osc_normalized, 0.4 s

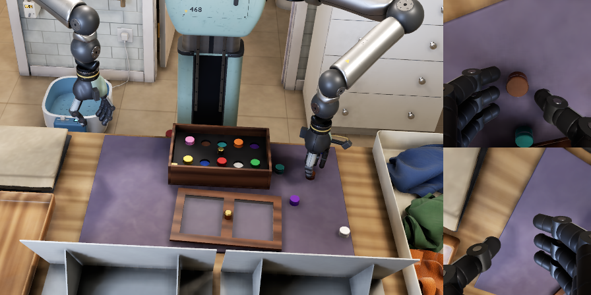R 396 -338 185, 0 0 -100, -50 87 0, 35, tips 0 -27 145, 23 26 147, 0 26 147, -23 25 147. L 423 309 54, 0 0 -100, 91 -41 0, 37, tips 0 28 145, 23 -26 147, 0 -27 147, -23 -26 147. Base. Camera 1822 -46 1314, -76 4 -65, 1 100 6

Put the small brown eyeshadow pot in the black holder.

[0.000, 0.000, 0.000, 0.000, 0.000, 0.000, 0.44, 0.000, 0.000, 0.000, 0.000, 0.000, 0.000, 0.000, 0.000, 0.000, 0.000, 0.000, 0.000, -0.004, -0.006, -0.117, 0.000, 0.000, 0.000, 0.42, 0.000, 0.000, 0.000, 0.000, 0.000, 0.000, 0.000, 0.000, 0.000, 0.000, 0.000, 0.000, 0.000, 0.000, 0.000]
